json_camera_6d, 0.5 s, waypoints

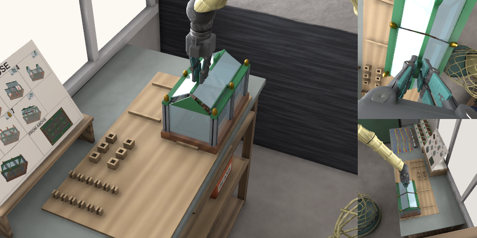R 69 -143 1619, 1 76 65, 90 27 -33, 11. Camera 1188, -1 -76 -65
{"arm": {"position": [0.069, -0.143, 1.619], "rotation": [0.427, -0.590, 0.686, 0.904, 0.267, -0.333], "gripper": 0.011}}

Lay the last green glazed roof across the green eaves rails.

{"arm": {"position": [0.069, -0.135, 1.625], "rotation": [0.419, -0.596, 0.685, 0.908, 0.263, -0.327], "gripper": 0.000}}
